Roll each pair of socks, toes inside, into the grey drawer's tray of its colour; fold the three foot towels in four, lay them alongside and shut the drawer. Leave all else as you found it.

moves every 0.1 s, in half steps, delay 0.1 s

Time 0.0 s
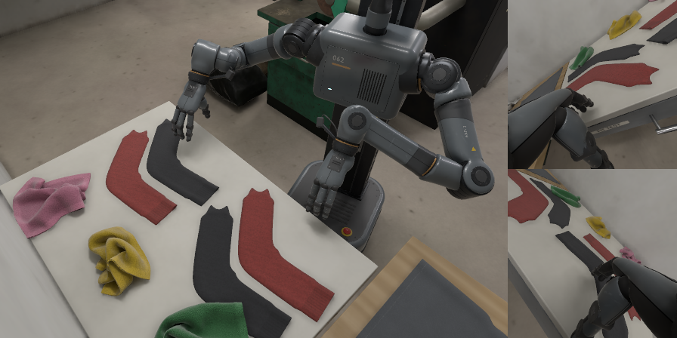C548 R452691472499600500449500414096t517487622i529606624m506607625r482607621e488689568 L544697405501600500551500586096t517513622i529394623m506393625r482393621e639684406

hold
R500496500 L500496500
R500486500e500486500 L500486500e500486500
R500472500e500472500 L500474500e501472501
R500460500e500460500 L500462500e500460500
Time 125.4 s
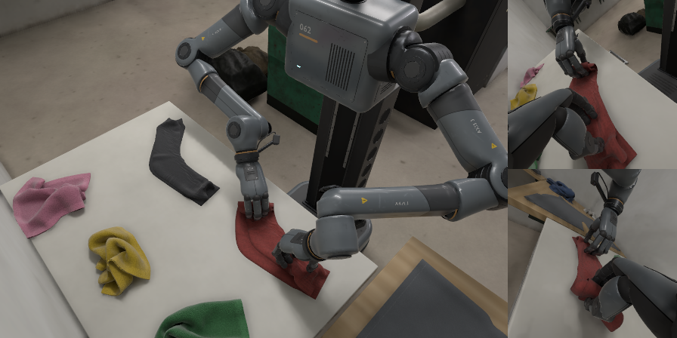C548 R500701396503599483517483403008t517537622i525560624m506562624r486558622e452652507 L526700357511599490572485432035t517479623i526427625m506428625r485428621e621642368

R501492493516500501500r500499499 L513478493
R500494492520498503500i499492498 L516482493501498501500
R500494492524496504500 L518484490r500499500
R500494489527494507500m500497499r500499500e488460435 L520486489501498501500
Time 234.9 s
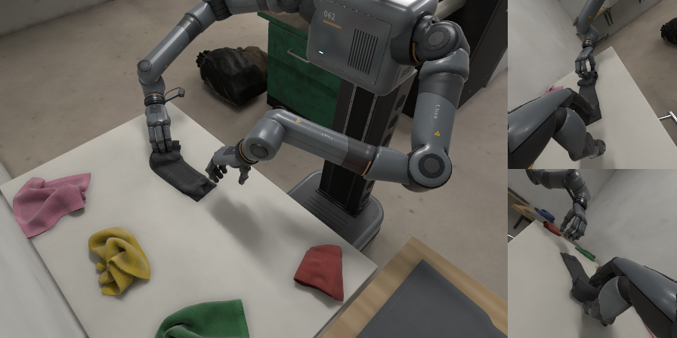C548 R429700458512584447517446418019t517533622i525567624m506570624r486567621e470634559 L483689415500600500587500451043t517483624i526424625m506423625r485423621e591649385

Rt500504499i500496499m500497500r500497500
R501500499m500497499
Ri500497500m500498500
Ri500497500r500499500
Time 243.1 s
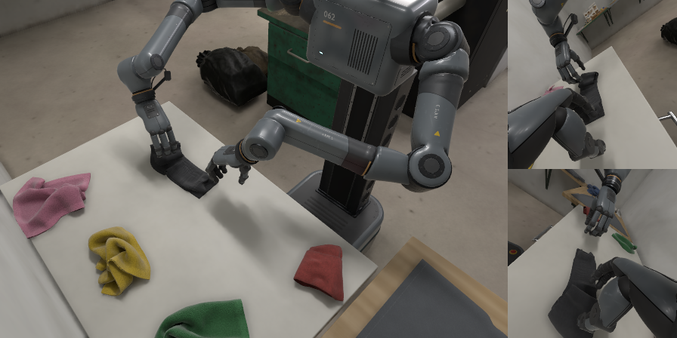C548 R431688450500600499549499413059t516509624i527584625m506584624r484584621e460620544 L483689415500600500587500451043t517483624i526424625m506423625r485423621e591650385

R493508513472500483500
R494508511476500487500
R497506508482500490500
R499504504
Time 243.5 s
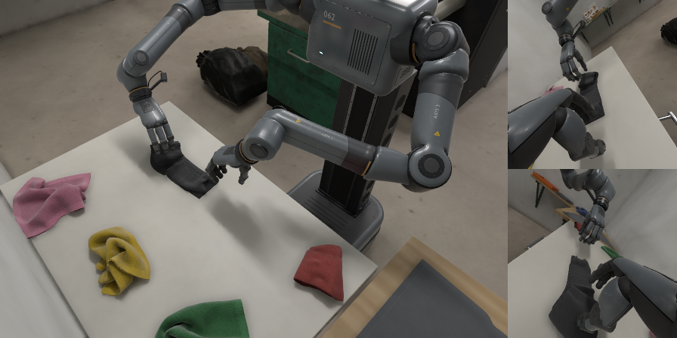C548 R430689451512597478548475416059t516509624i527584625m506585624r484585621e462625547 L483689415500600500587500451043t517483624i526424625m506423625r485423621e591650385

R500502500497500497500
hold
hold
R497504511500508500500t501502500i500498500m500498500r500498500
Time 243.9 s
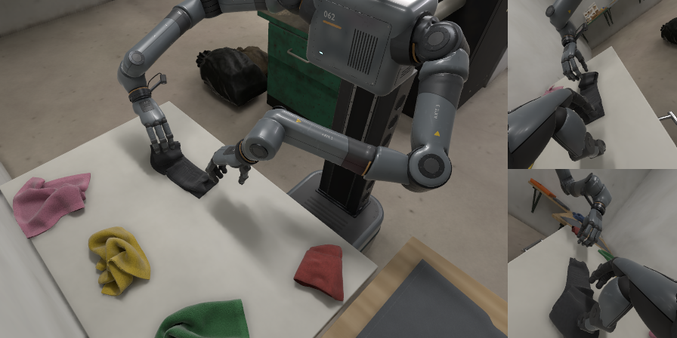C548 R430690452515595474547470417059t516509624i527584625m506585624r484585621e463626548 L483689415500600500587500451043t517483624i526424625m506423625r485423621e591650385

R494510523497516500500t501504500m500499500r500495500
R493514530494520497500t500502500m500498500r500498500
R492518531494522497500t500505500i500495500m500495500r500495500
R492522525496520499500
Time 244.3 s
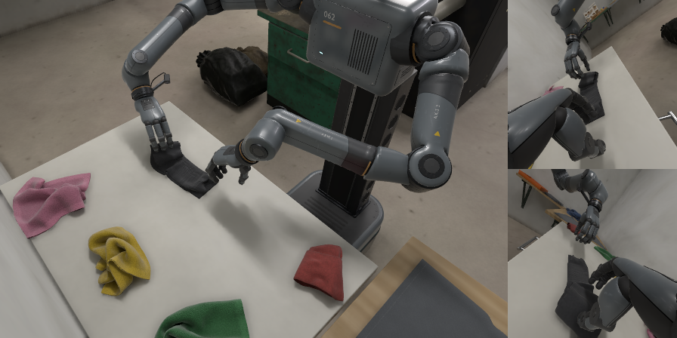C548 R429692455513595471538468413055t517512624i527583625m506583624r484581621e464626552 L483689415500600500587500451043t517483624i526424625m506423625r485423621e591650385

R493522518497514500500t500502500i500499500m500499500
R497522508t500506500i500497500m500499500
R500520503499502499500t500500499i500499500e499506496
R501520499t500504500i500497500m500498500r500495500
